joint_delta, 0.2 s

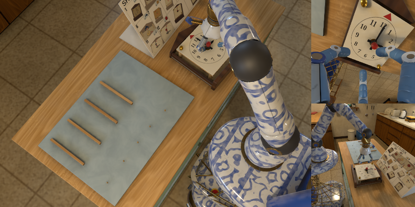R joints -8 29 -51 105 26 58 46, 433 -229 166, 0 0 -100, -17 -99 0, 59, tips 0 -37 140, 32 18 139, -33 19 139. Torso joints 516. Base. Camera 209 405 1213, 22 -28 -93, -82 -57 -3

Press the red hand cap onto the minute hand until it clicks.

R407427463565445492568502t500499500i500500500m500500500 B500500500
